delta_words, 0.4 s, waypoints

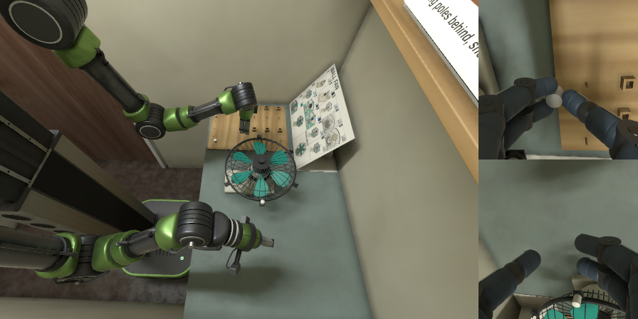R 49 641 109, 34 94 6, -93 32 20, 30, tips 0 -24 146, 12 23 147, -12 23 147. L 30 730 587, -1 100 -9, 21 9 97, 4, tips 0 11 146, 12 -9 147, -12 -11 147. Base. Camera 877, 0 86 51, 100 0 0

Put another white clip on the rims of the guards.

R right 0i500500500m500500500 L left 44 up 45 near 70 cw 23 close 4t500496498i500503499m500503499 B500500500
